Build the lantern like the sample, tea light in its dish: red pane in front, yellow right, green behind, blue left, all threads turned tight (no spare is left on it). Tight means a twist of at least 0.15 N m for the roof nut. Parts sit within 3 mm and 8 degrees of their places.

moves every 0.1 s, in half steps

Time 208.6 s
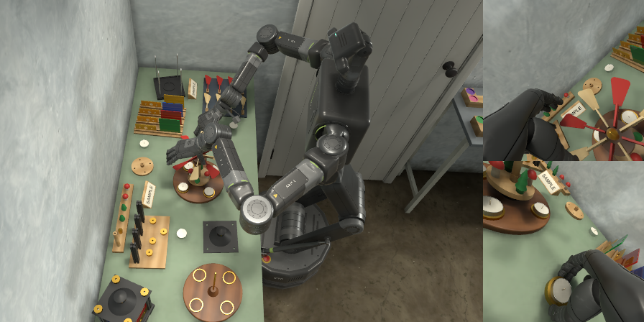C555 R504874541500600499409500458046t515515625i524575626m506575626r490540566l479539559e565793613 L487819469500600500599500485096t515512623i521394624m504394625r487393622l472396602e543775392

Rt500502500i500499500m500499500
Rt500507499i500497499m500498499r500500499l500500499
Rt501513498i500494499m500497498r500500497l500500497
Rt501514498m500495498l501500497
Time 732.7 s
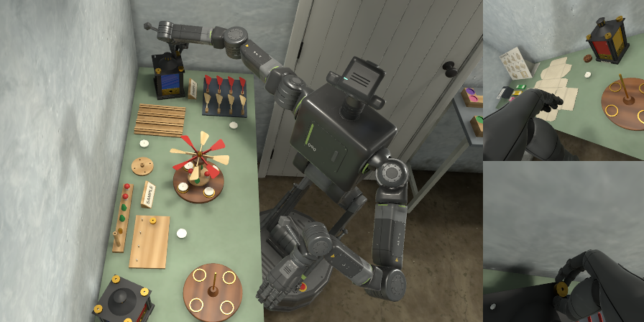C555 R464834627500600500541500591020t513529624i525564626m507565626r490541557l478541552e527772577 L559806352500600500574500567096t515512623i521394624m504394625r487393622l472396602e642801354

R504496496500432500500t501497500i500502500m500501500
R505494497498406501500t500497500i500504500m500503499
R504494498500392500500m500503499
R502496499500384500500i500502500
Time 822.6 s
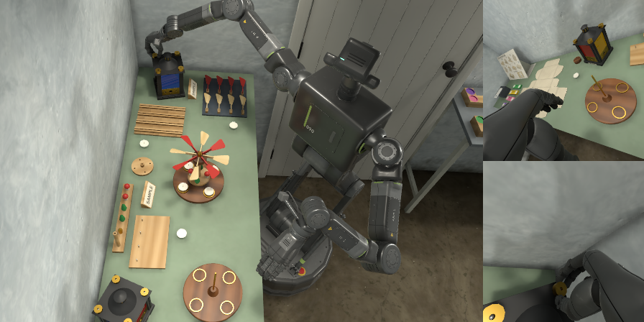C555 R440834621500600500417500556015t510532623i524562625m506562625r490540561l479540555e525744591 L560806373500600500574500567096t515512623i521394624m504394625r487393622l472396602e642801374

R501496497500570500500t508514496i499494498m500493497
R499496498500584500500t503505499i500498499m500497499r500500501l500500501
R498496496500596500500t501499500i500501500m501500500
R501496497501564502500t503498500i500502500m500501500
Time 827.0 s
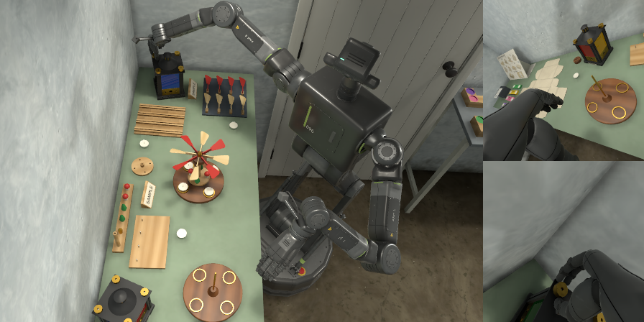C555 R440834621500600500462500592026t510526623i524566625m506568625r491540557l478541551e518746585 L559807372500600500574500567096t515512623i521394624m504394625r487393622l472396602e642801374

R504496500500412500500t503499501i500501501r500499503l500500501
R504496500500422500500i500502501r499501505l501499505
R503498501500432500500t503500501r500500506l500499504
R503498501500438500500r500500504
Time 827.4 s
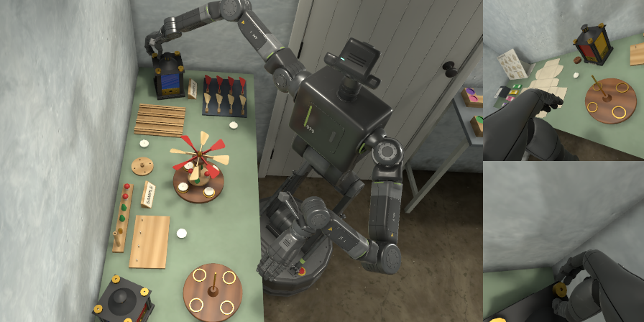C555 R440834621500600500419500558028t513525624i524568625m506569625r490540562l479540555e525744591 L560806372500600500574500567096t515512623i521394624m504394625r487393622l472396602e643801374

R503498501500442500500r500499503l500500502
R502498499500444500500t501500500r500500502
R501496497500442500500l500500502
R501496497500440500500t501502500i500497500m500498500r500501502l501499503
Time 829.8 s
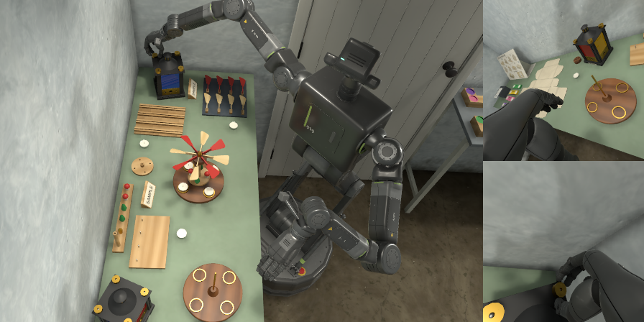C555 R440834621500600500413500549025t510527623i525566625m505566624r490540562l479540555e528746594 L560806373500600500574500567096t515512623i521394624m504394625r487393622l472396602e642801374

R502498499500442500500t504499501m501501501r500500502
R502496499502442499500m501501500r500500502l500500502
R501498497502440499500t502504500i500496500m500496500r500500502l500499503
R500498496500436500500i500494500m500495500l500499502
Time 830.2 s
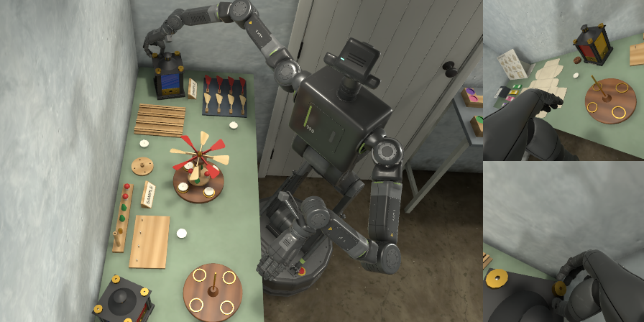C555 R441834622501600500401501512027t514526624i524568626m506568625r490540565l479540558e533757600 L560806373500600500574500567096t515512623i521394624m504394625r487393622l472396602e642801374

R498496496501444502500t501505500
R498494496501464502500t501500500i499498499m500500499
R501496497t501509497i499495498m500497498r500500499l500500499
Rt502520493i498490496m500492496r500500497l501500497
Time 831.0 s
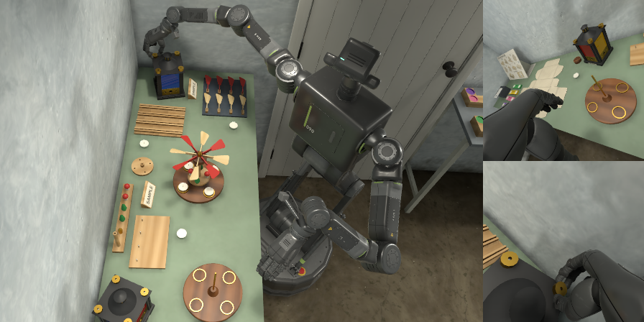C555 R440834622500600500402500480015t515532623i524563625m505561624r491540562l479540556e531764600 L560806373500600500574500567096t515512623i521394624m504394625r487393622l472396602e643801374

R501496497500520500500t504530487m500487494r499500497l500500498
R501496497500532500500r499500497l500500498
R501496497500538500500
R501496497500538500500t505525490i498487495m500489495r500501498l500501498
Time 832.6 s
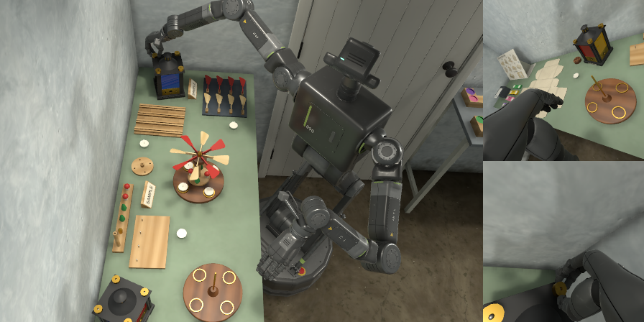C555 R441834622500600500414500552013t508533623i525561625m505560624r490543556l478542551e526744592 L560806373500600500574500567096t515512623i521394624m504394625r487393622l472396602e642801374

R498496496m500491496
Rt519521492
hold
Rm501492496
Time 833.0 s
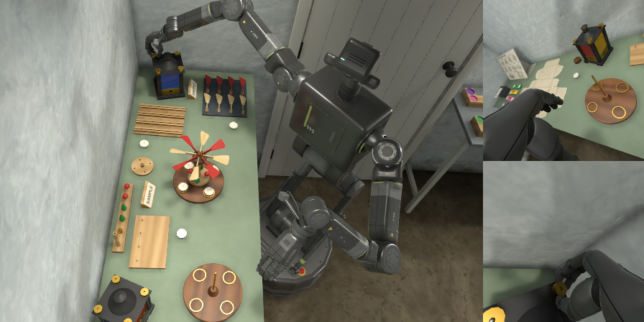C555 R440834621500600500416500554014t514532624i525561625m505561624r490543556l478542551e525744591 L560806373500600500574500567096t515512623i521394624m504394625r487393622l472396602e642801374

R499496498500504500500t512524491m501491496
R499496498500516500500t508526489i496487495m501489495
R498496496500532500500t508527488m500488494
R498496496500546500500
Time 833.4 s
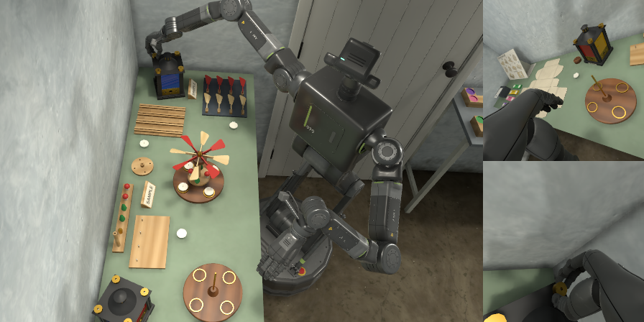C555 R440834621500600500422500562015t516532624i524561625m505562624r490543556l478542551e523743589 L560806373500600500574500567096t515512623i521394624m504394625r487393622l472396602e642801374

R499496498500552500500
R499496498498556501500t510528488m500486493
R502496499498556501500t511529487i497486495m500485493
R502496499500546500500
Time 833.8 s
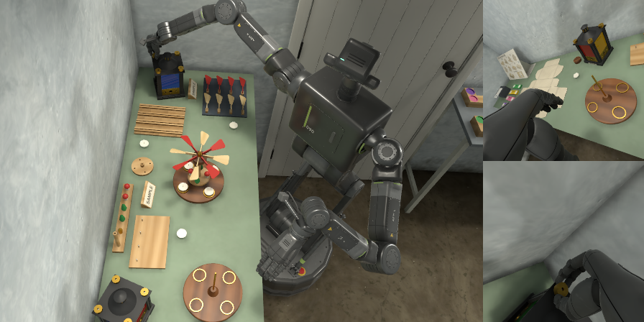C555 R440834621500600500444500583015t513532623i524561625m505563624r490543556l478542551e519744585 L560806372500600500574500567096t515512623i521394624m504394625r487393622l472396602e642801374

R503496501500532500500
R507496501500524500500t502526489i498488496m500480491
R511496499499520498500t492514494i498489496m501485494
R511496495499518498500t492508497
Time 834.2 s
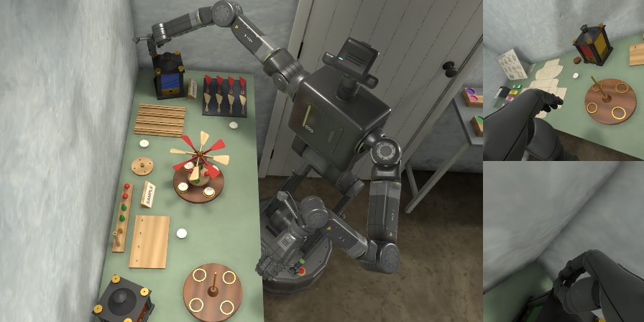C555 R439834622499600500465499594000t527550617i523557624m505559624r490543556l478542551e517746584 L559806373500600500574500567096t515512623i521394624m504394625r487393622l472396602e643801374

R510496493499518498500t491506498i499490496m500489495
R510498493499514498500t491503500i499492497m499490496
Rt490497502i500495498m499492497
Rt490493503i499497499m500494498
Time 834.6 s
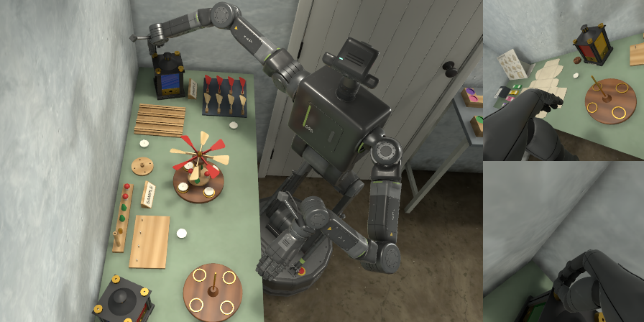C555 R439834622499600500473499596000t526551618i523556624m506561625r490543556l478542551e516748584 L559806373500600500574500567096t515512623i521394624m504394625r487393622l472396602e643801374

Rt490490504i500498500m500495498
Rt490488505i500499500m500496499
R513500494t491488505i500499500r499500501l500500501
R513500494498498496500t490483506i500504500m500501499r500499504l501498502
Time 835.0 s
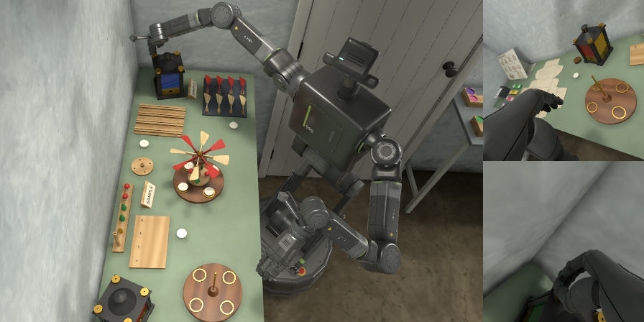C555 R439833621499600500473499596000t526549619i524558625m506562626r490543556l478542551e516748584 L559807372500600500574500567096t515512623i521394624m504394625r487393622l472396602e643801374

R513500494500496496500t490477506i500510501m500506499l501498505
Rt489474506i501512500m500508499r500498507l501498507
Rt488472505i500510500m500508499r500499504l500499506
Rt490479502i500505500m500504500
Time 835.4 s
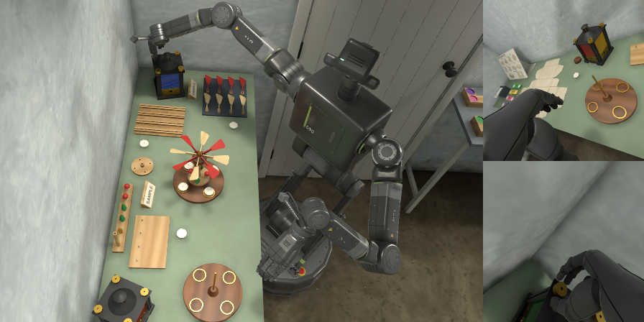C555 R440833621501600501472500596032t515523625i524570625m506571625r490541563l479539558e516748584 L560807372500600500574500567096t515512623i521394624m504394625r487393622l472396602e643801374

Rt497494500r500500502l500500502
Rt500501500
Rt502505500r500500502
R502498499
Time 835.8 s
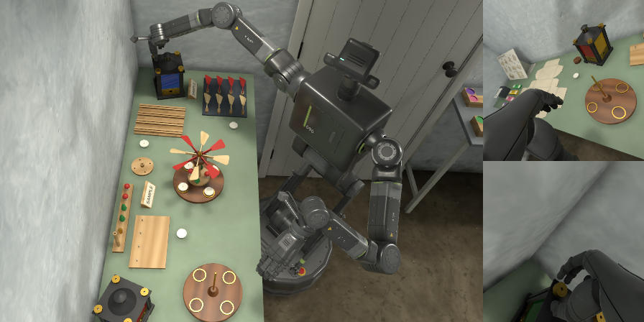C555 R440834621501600500472500596034t514522625i524571626m506571625r490541565l478539560e516748584 L559806373500600500574500567096t515512623i521394624m504394625r487393622l472396602e642801374

R504498500r500499501
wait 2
R502498499
hold
R501498497500498500500t500502500i500497500m500498500
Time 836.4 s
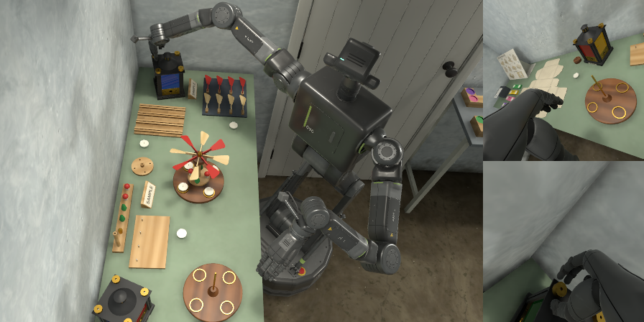C555 R440834621501600500472500596033t515523625i524571626m506571625r490540566l478539560e516748584 L560806372500600500574500567096t515512623i521394624m504394625r487393622l472396602e642801374

R501498497500466500500t500505499
R502496499498426501500t500502500i500498500m500499500
R505494502498412501500m500499500
R505496502500418500500
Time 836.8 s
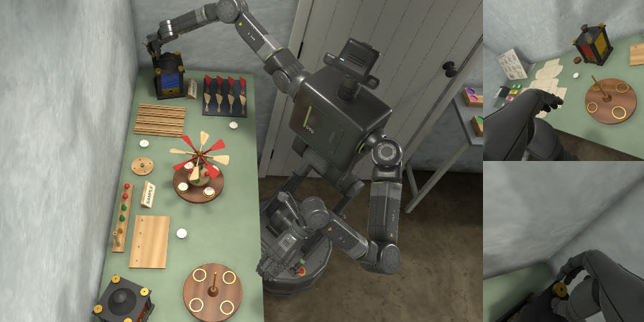C555 R440834621501600500432501573029t515525625i524568626m506569625r490540566l478539560e521743587 L560806372500600500574500567096t515512623i521394624m504394625r487393622l472396602e642801374

R503498501500428500500
R500498500500434500500
R500498500500438500500
R502498499502440499500
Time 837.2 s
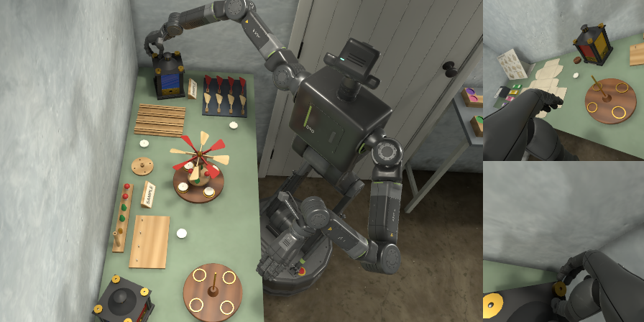C555 R440834622501600500407501536029t515525625i524568626m506569625r490540566l478539560e529748595 L560806373500600500574500567096t515512623i521394624m504394625r487393622l472396602e642801374

R502496499502442499500
R501496497500440500500t500504500i500496500m500497500
R500498496500434500500t500506500i500494500m500495500
R501496497501434502500t500506500i500494500m500495500
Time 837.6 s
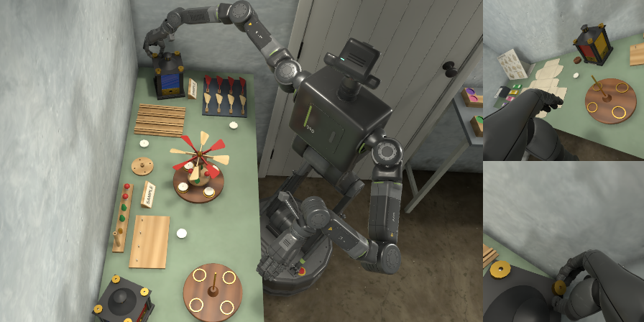C555 R441834622501600500400501501023t515528625i524566626m506566625r490540566l478539560e533759600 L560806373500600500574500567096t515512623i521394624m504394625r487393622l472396602e642801374

R500496496501454502500t500501499i500498499m500500499
Rt501507498i499495498m500498499r500500499l501500499
Rt501512496i499493498m500496498r500500497l501500497
Rt502520493i498490497m500492497
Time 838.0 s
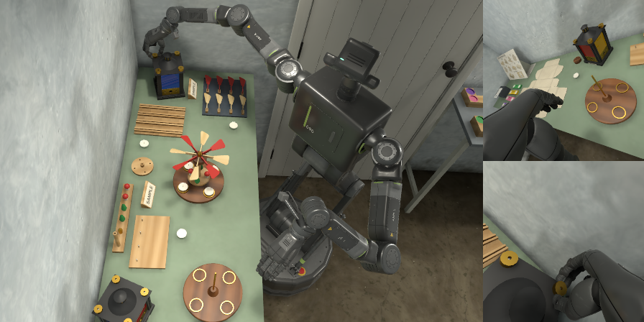C555 R440834622501600501402501480018t515531624i524564625m506564624r490540565l479539559e532763600 L560806373500600500574500567096t515512623i521394624m504394625r487393622l472396602e643801374

Rt503528488i498485495m500489495r500500497l501500497
Rt502520493i498489496m500492497r500500497l501500497
R499494498t501517495i498490497m500494498
R498492496t501516495r500500497l500500498
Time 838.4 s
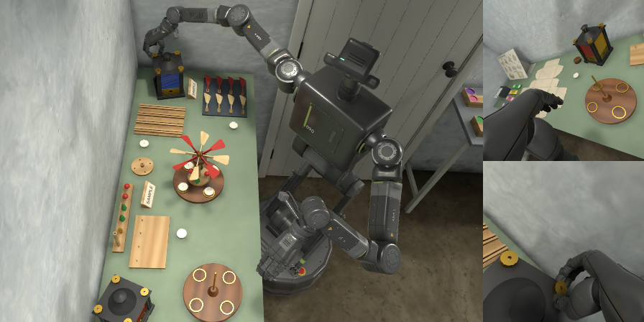C555 R440834622501600501402501481016t515532624i524564625m506562624r490540561l479539555e532763600 L560806373500600500574500567096t515512623i521394624m504394625r487393622l472396602e642801374

Rt501516495m500495498r500500497l500500498
hold
R501492497t502518493r500501498l500501498
hold
Rt501517494i499491497
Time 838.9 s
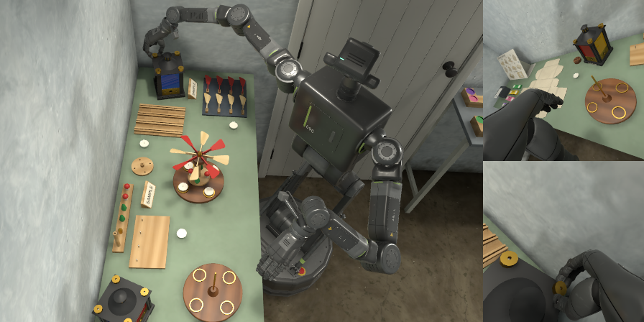C555 R440834622501600501402501481016t515532624i524564625m506563624r491540557l479540552e532763600 L560806373500600500574500567096t515512623i521394624m504394625r487393622l472396602e642801374

R501492497500506500500t502525490i498487495m499490495r499501499l500501499
R501494497500520500500t503529487i498485494m499488494
R501492497500530500500t504531487i497483494m499487494r499501499l500501499
R501492497501534502500r500502499
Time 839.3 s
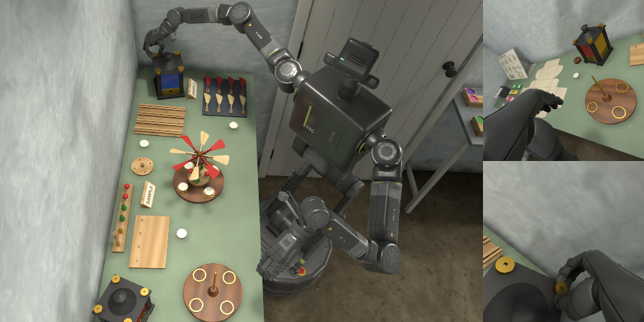C555 R441834621501600500400501494015t513533623i524563625m506562624r490541556l478541551e533761600 L560806373500600500574500567096t515512623i521394624m504394625r487393622l472396602e643801374

R499492498501534502500
R500492500501534502500t507531486m500487494
R500492500500534500500
R500492500502532499500t510530487i497485495
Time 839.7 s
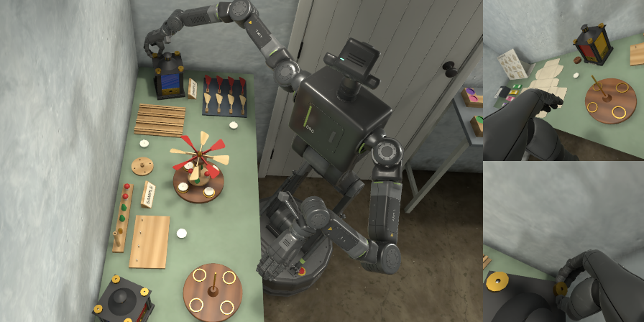C555 R440834621501600500401501515014t510533623i524562625m506562624r490543556l478541551e533755600 L560806373500600500574500567096t515512623i521394624m504394625r487393622l472396602e643801374

R500492500502532499500
R500492500501532502500t512529488i497486495e479466479
R502492499501530502500t512527489i497487495m499488495
R502492499500522500500t513526490i497489496m499489495
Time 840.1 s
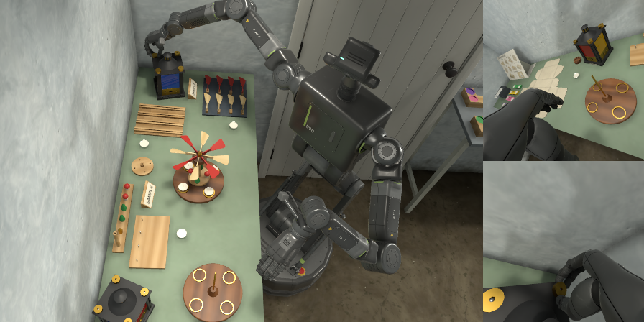C555 R440834621501600500406501535014t509533623i524561625m506562624r490543556l478541551e530748596 L560806373500600500574500567096t515512623i521394624m504394625r487393622l472396602e643801374

R501494497500516500500t514525490
R501492497500514500500t515524491m499490496
R501492497500514500500
R501494497500512500500
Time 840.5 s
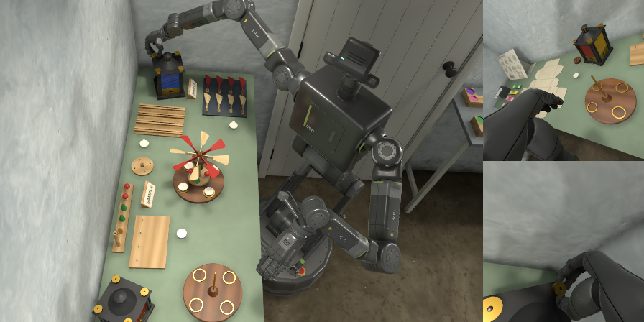C555 R441834622501600500411501545013t509533623i524562625m505559623r490543556l478541551e528746594 L560806373500600500574500567096t515512623i521394624m504394625r487393622l472396602e643801374

R500494496500512500500t515523491m500494497
R500494496500514500500
R500494496500516500500t516522492i497489496
R500494496500516500500m501496498
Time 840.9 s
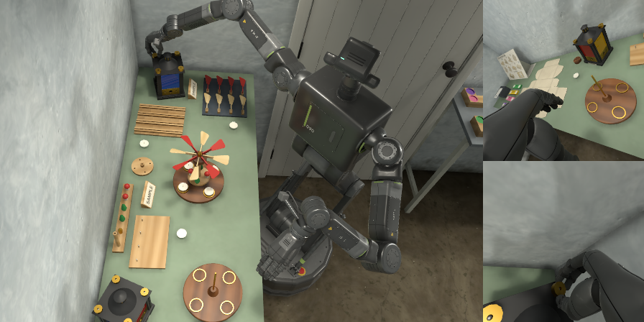C555 R441834622501600500415500553012t509533623i524562625m505559623r490543556l478541551e526744592 L560806373500600500574500567096t515512623i521394624m504394625r487393622l472396602e643801374

R499494494500516500500t517521492
R499494494500516500500t517522492i497488496
R499494494500512500500
Ri497487496m500494498
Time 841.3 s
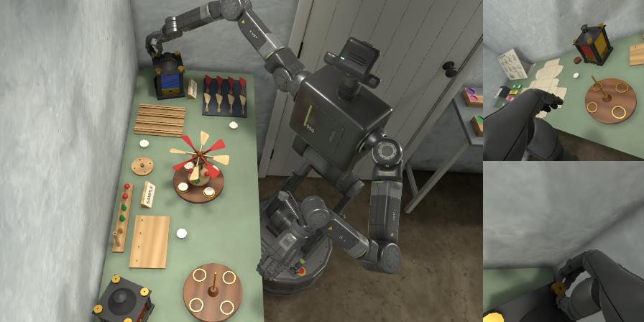C555 R441834622501600501420500559013t509533623i524563625m506560623r490543556l478541551e524743590 L560806373500600500574500567096t515512623i521394624m504394625r487393622l472396602e643801374

R500498496500500500500
hold
hold
R498496492
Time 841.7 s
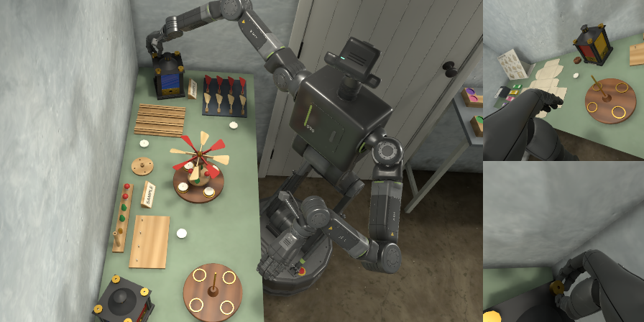C555 R441834623501600501419500559011t512534624i524563626m506556622r490543556l478541551e524743590 L560806373500600500574500567096t515512623i521394624m504394625r487393622l472396602e643801374

Ri497485494m499498499
Rt513518493i498487495m500499499
R496496491498498501500t506508498i499495499
R495494489t500499500i501500500m501500500
R495494489498498501500i500501500m500501500
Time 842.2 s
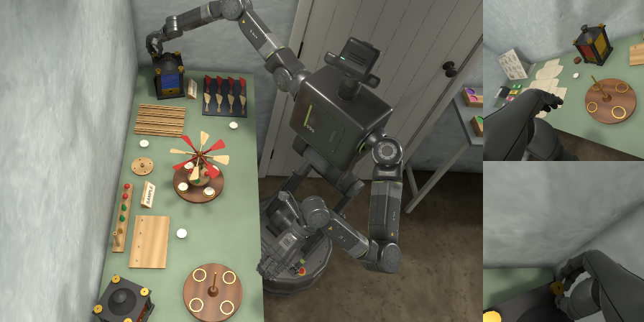C555 R441834622500600500419500558014t510532624i524564626m506557622r490543556l478541551e525743591 L560806373500600500574500567096t515512623i521394624m504394625r487393622l472396602e643801374

Rt501499500i500502500m500502500
Rt502499500i500503500m500503500
R500498491t503497500i500505500m500505500
Rt505492500i500506500m500511502r500498503l501498502
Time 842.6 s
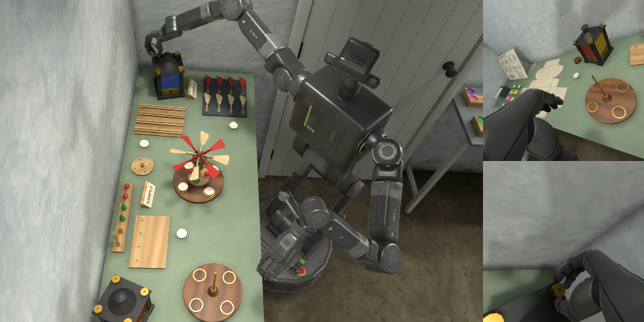C555 R440833622500600500418500558023t511527624i524568626m506562623r490543556l478541551e525743591 L560806372500600500574500567096t515512623i521394624m504394625r487393622l472396602e643801374

R502498499t507492500i500504500m500513502r500498506l500498505
R503500501t504495500m500512502r500499504l500499504
Rt501499500m500503501r500500503l500499503
Rr500500502
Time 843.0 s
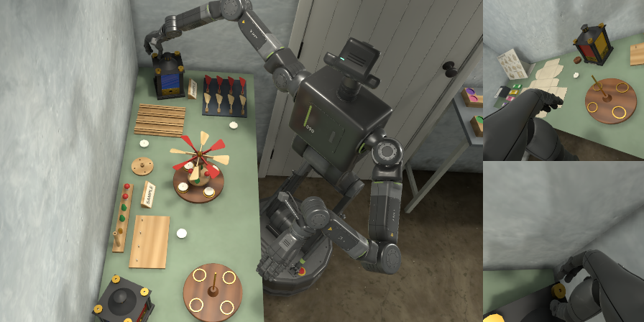C555 R440833622500600500418500558036t515522624i524571626m506573625r490541561l478539556e525743591 L560806372500600500574500567096t515512623i521394624m504394625r487393622l472396602e643801374

Rm500497500l500500502
Rt500501500r500500502l501500502
Rr500500502
Rt500499500i500501499m500501500r500500502l501500502
R503498496500496500500r500500502
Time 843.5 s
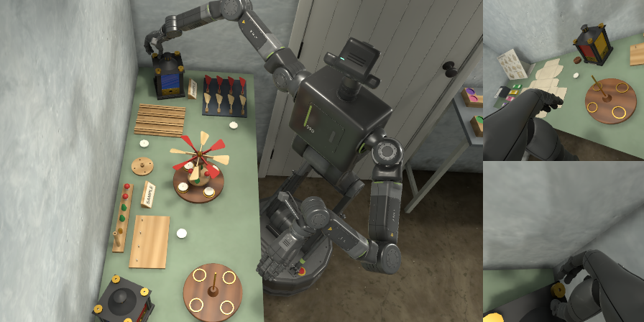C555 R440833622500600500418500558035t515522624i524571625m506572625r490541564l479539558e525743591 L560806372500600500574500567096t515512623i521394624m504394625r487393622l472396602e643801374

Ri500501500
R503498496500496500500r500499501l500500501
R501498497r500499501
hold
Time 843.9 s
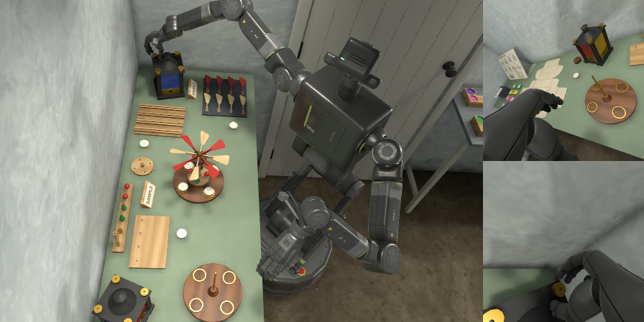C555 R440834622501600500417500555036t515521624i524572625m506572625r490540566l479539559e525743591 L560806373500600500574500567096t515512623i521394624m504394625r487393622l472396602e643801374

hold
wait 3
R503500496
hold
hold
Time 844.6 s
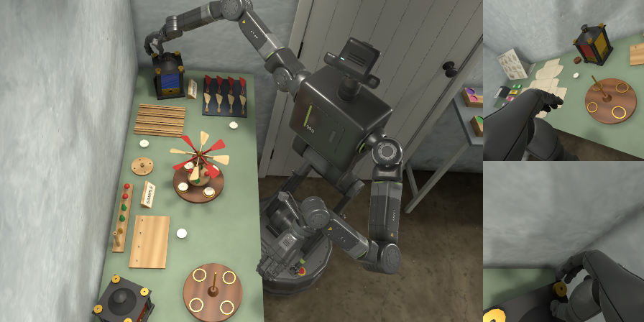C555 R440834621500600500417501556036t515521624i524572625m506572625r490540566l479539560e525744591 L560806372500600500574500567096t515512623i521394624m504394625r487393622l472396602e643801374

hold
R502496499500502500500t500503500i500496500m500497500
R502496499500504500500t500508500i500491500m500491500
Rt500511500i500488500m500488500
Rt500510500i500494500m500493500
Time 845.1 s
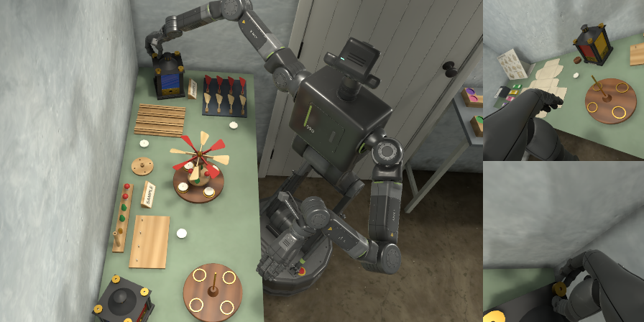C555 R440834621501600500418501557022t515528624i524565626m506565625r490540566l479539560e525743591 L560806372500600500574500567096t515512623i521394624m504394625r487393622l472396602e643801374

Rt500503500i500499500m500495500
R501498497501502502500t501504498i499495498m500497498
R501498497501516502500t502517494i498488496m500491496r500501498l500501498
R501498497500530500500t503529488i497483494m499486493r500500497l501500497
